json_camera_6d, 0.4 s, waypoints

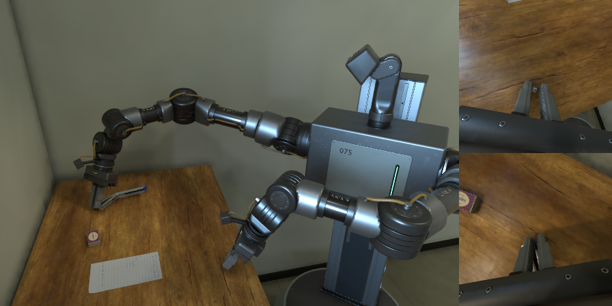R -450 170 1188, -23 97 8, -84 -23 48, 10. L -1 289 946, -48 72 50, 27 -42 87, 15. Camera 698, 0 -90 -44
{"right": {"position": [-0.450, 0.170, 1.188], "rotation": [-0.486, -0.043, -0.873, -0.844, -0.234, 0.482], "gripper": 0.010}, "left": {"position": [-0.001, 0.289, 0.946], "rotation": [-0.834, -0.552, -0.012, 0.267, -0.423, 0.866], "gripper": 0.015}}

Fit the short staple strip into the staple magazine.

{"right": {"position": [-0.452, 0.175, 1.188], "rotation": [-0.477, -0.044, -0.878, -0.848, -0.238, 0.473], "gripper": 0.010}, "left": {"position": [-0.004, 0.293, 0.949], "rotation": [-0.833, -0.553, -0.011, 0.269, -0.422, 0.866], "gripper": 0.015}}
